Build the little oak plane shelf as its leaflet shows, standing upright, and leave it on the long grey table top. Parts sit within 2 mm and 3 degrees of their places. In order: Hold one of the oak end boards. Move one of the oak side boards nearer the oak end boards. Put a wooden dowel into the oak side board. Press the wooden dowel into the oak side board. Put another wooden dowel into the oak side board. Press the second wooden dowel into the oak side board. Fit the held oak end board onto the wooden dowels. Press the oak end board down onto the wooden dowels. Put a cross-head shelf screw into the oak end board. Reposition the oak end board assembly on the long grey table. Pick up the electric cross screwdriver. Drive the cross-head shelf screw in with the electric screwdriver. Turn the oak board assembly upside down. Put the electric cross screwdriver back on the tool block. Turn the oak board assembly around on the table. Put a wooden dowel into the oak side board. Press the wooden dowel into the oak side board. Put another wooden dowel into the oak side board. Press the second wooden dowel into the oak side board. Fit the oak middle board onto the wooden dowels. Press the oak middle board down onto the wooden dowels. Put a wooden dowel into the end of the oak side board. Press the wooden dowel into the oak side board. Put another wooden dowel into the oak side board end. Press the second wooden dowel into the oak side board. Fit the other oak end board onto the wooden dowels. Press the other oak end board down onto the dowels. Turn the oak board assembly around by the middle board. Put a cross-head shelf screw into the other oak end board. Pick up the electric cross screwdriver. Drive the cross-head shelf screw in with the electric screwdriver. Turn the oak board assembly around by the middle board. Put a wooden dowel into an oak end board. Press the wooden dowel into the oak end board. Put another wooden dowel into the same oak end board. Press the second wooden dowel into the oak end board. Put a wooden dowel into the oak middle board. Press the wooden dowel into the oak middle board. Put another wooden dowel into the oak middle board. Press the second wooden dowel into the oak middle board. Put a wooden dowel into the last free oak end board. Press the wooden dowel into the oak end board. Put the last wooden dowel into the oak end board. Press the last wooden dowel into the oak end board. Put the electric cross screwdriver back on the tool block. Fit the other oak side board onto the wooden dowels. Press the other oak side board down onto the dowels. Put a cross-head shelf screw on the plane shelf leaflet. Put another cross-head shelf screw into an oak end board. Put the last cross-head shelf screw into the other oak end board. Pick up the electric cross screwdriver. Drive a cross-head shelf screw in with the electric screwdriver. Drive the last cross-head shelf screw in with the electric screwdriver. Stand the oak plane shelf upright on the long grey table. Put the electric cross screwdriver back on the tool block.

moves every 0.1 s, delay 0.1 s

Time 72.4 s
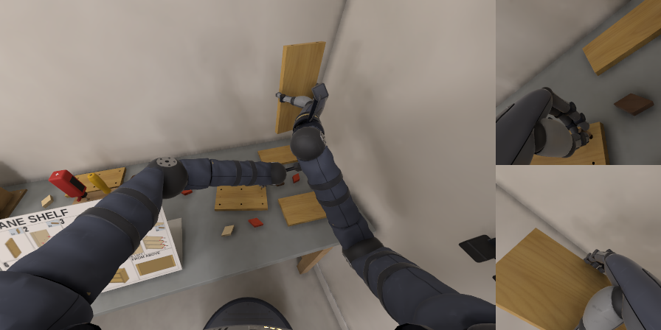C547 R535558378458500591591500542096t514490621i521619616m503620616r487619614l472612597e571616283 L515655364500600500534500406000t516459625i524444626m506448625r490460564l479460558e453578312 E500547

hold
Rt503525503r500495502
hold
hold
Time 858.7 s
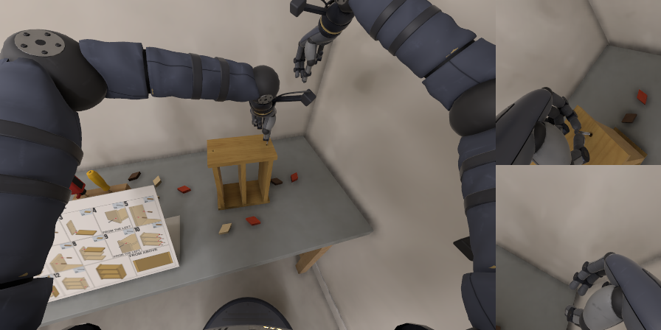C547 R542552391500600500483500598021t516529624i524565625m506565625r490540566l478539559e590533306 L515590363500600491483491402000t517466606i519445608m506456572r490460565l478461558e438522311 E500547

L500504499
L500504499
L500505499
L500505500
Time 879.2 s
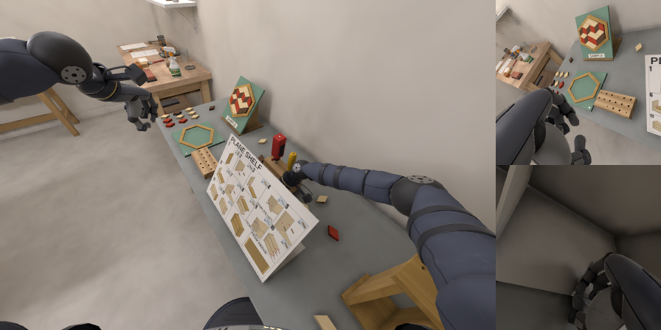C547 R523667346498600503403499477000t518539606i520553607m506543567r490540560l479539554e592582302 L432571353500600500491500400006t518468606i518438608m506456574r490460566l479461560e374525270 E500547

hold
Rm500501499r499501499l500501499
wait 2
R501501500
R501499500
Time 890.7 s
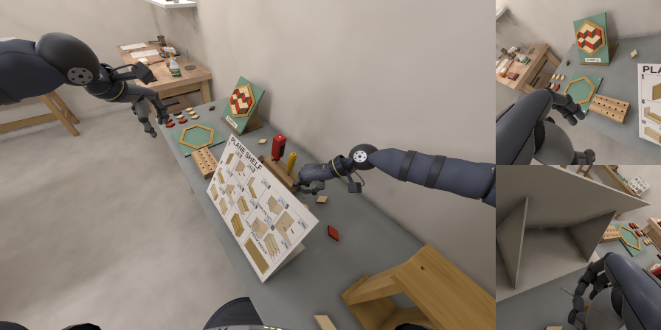C547 R550630338491599494407494537000t518538606i520552607m507545565r490543557l478542552e626557278 L439571353506600500491501400040t515482625i524427626m506427625r490460566l479461560e376524272 E500547

R506488505494516508500 L550497497500499489500t500490500i500506500m500505500
R506488505494516508500 L550497496500499488500t501495499i500506499m500504499
R506487504494515508500 L550497496500500488500t502477492i498516495m500514495r500500498l500500498e517493518
R506488504494516508500 L549498496500500488500t500495499i500504499m500503499r499500500l500500499e518493518
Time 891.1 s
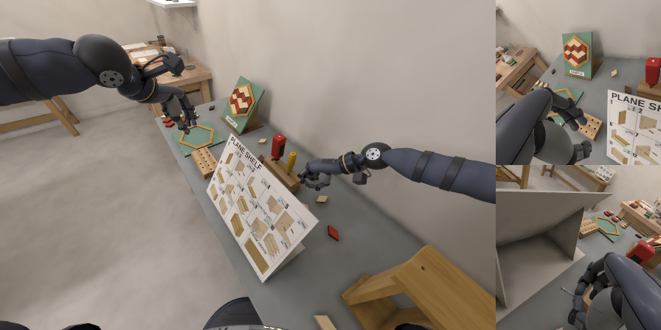C547 R552624340477597489420487559000t518538606i520552607m507545565r490543557l478542552e628556273 L462569351523597499492501400019t515471624i524437626m506436625r490460566l479461560e382521280 E500547

R506488505494516508500 L549498496500500488500t502482494i499507497m500507497r500500498l500500498e520495519
R506489504494516508500 L550498496499500488500t499510504i501492503m500493503r500500501l500500501e521497520
R506489504494516508500 L550498497499500488500i501493502e523499521
R506488504495515508500 L550498497500499488500e525498520
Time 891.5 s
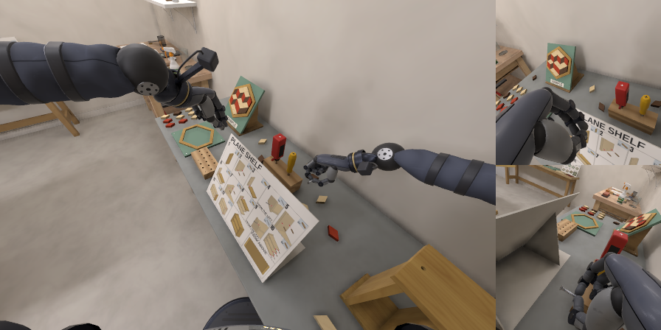C547 R554619342462592488439485578000t518538606i520552607m507545565r490543557l478542552e631554268 L485569350540592498492502400000t516457621i523444623m506443623r490460564l479461558e391519289 E500547

R506488504495515508500 L550498496500499488500
R505488503494516507500t501503500i500496498 L550497496500500488500
R505488503494516507500 L550498497500500488500
R505488504494516508500 L549499496500500488500e530507520
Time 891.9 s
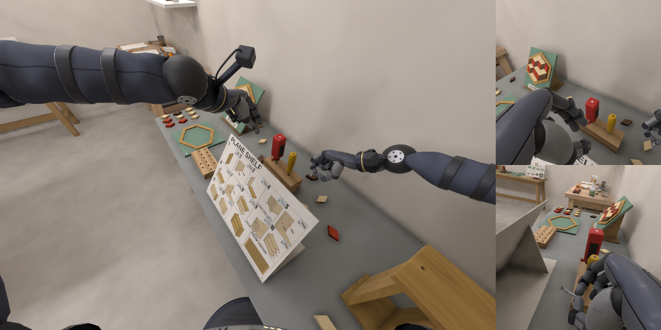C547 R556613344449586491461486591000t518538606i519552607m507545565r490543557l478542552e633553263 L508567348556583498493502400016t515469625i524437625m506437625r490460566l478461559e403519298 E500547

R506489504494516508500 L549504496500499489500e532510520
R506488503494515508500 L548512497500499491500e534518521
R505488503494515508500 L543524498500500493500e532524520
R505489504494516508500 L537533499500500496500
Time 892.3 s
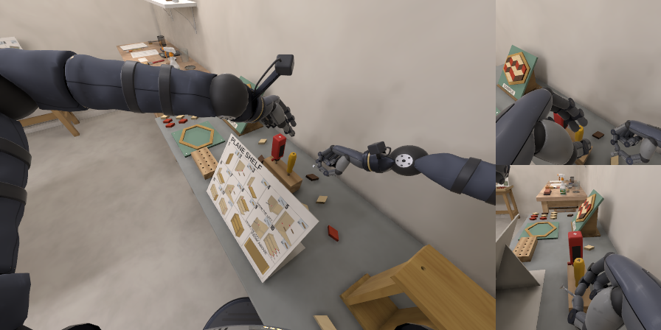C547 R558608346438578497485492599000t518538607i519552607m507545565r490543557l478542552e634550259 L530569347568573498494503400017t515469625i524437625m506437625r490460566l478461559e418524307 E500547

R504490503495514507500 L531540499
R503492502496511505500 L528541499
R502495501497506503500 L526535499e527528509
L523527499e525521506
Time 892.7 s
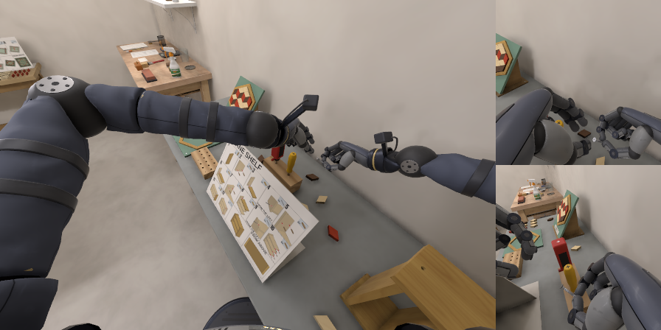C547 R560603347430571505507499600000t518538607i519552607m507545565r490543557l478542552e635549256 L545585346570571498494503400017t515469625i524437625m506437625r490460566l478461559e431538314 E500547

Re500502499 L514515499e514511503
Le504502500
hold
hold
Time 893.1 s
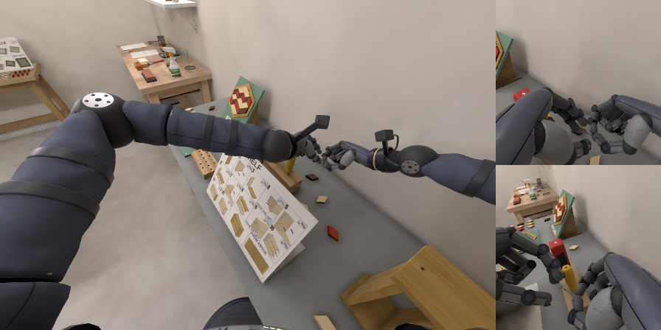C547 R560603347430571506508500600000t518538607i519552607m507545565r490543557l478542552e635549256 L552593346570571498494503400017t515469625i524437625m506437625r490460566l478461559e438543316 E500547

hold
hold
R500501499 L500501501
hold
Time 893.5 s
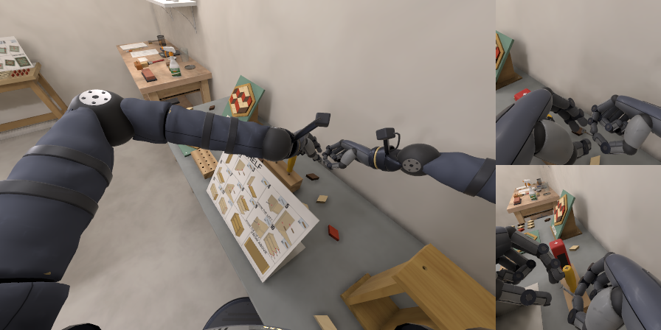C547 R560602347430571506508500600000t518538607i519552607m507545565r490543557l478542552e636549256 L552592346570571498494503400017t515469625i524437625m506437625r490460566l478461559e438542316 E500547

hold
hold
L499504506494506496500
L500507510489510492500
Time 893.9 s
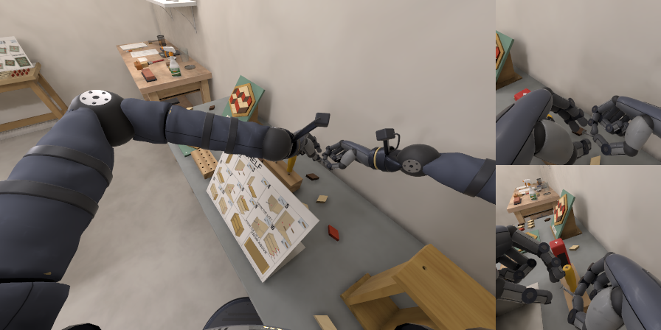C547 R560602347430571506508500600000t518538607i519552607m507545565r490543557l478542552e635549255 L552592346571570496493502400017t515469625i524437625m506437625r490460566l478461559e438542316 E500547

L501507508492507494500
L504506503
L507505498
R501500499 L507504497
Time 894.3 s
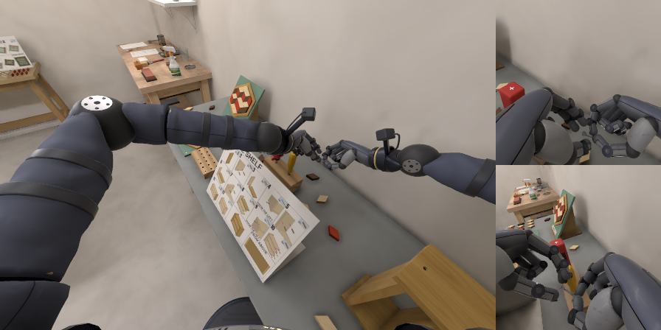C547 R560602347430571506508500600000t518538607i519552607m507545565r490543557l478542552e636549255 L553595348575565484484493401017t515469625i524437625m506437625r490460566l478461559e437545316 E500547

hold
L501501500
hold
hold
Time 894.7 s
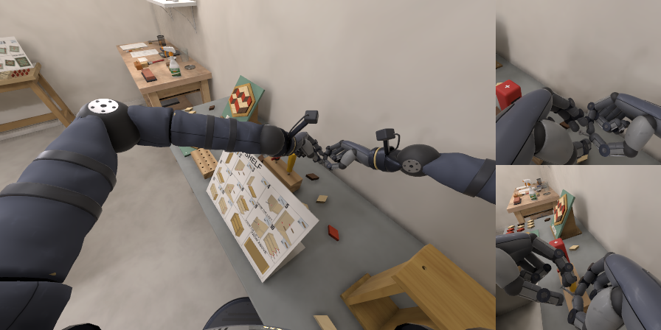C547 R560602347430571506508500600000t518538607i519552607m507545565r490543557l478542552e635549255 L555596348575565484485493401017t515469625i524437625m506437625r490460566l478461559e438546316 E500547

hold
hold
hold
L499499500
hold
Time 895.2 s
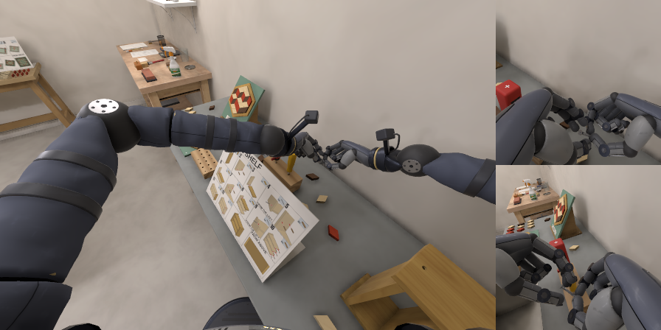C547 R560602347430571506508500600000t518538607i519552607m507545565r490543557l478542552e635549255 L555596348575565484485493401017t515469625i524437625m506437625r490460566l478461559e438546316 E500547

hold
hold
Lt500494500i500505500m500505500
hold
Lt500494500i500505500m500506500
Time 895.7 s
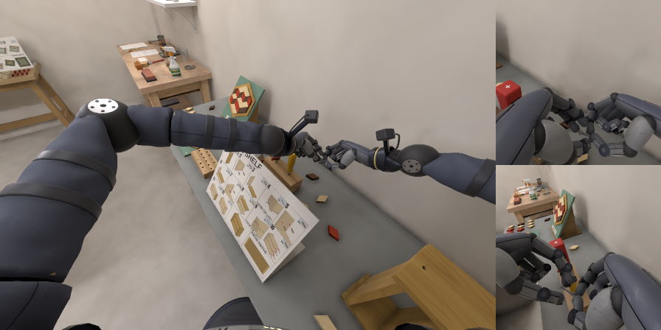C547 R560602347430571506508500600000t518538607i519552607m507545565r490543557l478542552e635549255 L555596348575565484485493401011t515466625i524440625m506439626r490460566l478461559e438546316 E500547

Lt500494500i500505500m500506500
Lt500495500i500505500m500505500
Lt500495500i500506500m500506500
Lt500496499i499501499m500501499
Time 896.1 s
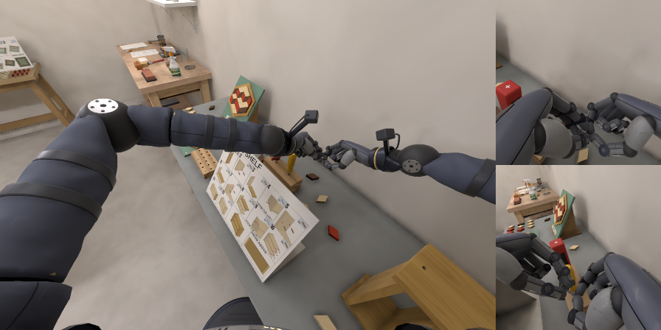C547 R560602347430571506508500600000t518538607i519552608m507545565r490543557l478542552e636549255 L555596348575565484485493401000t515460625i524446626m506446626r490460566l478461559e438546316 E500547

Lt500496498i499500499m500500499r500500499l501500499
Lt500495498i500501499m500501499r500500498l501499498
Ri501495497 Li500502500
Lr500500498l500500498
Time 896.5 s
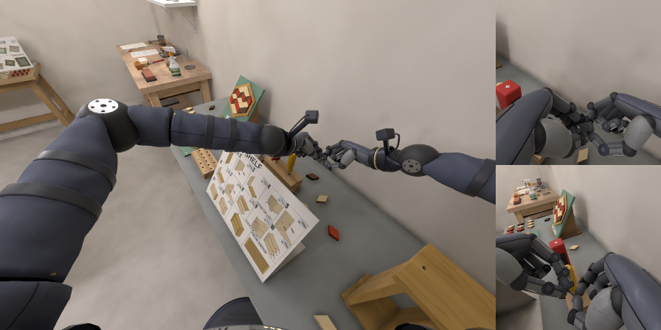C547 R560602347430571506508500600000t518538607i519552608m507545565r490543557l478542552e635549255 L555596348575565484485493401000t515458624i524447625m506448625r490460564l479460558e438546316 E500547

Ll500500499
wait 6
Rt500502499i501497498
Rt499500500i500499500
Rt500498500i500502500
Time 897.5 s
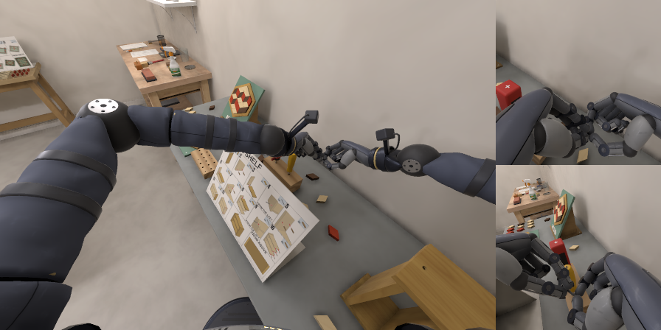C547 R560602347430571506508500600000t518538607i519552608m507545565r490543557l478542552e635549255 L555596348575565484485493401000t515458624i524448625m506448625r490460563l479460557e438546316 E500547

Rt500497500i499503500
Rt500495500i499504500
Rt500494500i499508500m500500502r500500502l500500502
Rt499496500m500498504r500498503l500498503
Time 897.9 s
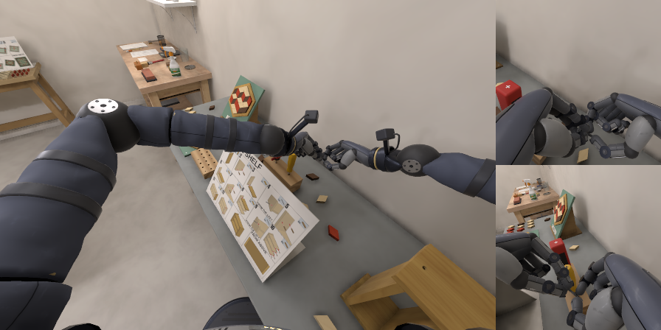C547 R560602347430571506508500600000t518535607i519555608m507545565r490543557l478542552e635549255 L555596348575565484485493401000t515457624i524448625m506448625r490460563l479460557e438546316 E500547

Rm500500506r500498504l500499503
Rm500500506r500500502l501498503
Rm499500505r500500502l501499503
Rm499500502r500500502l501499503
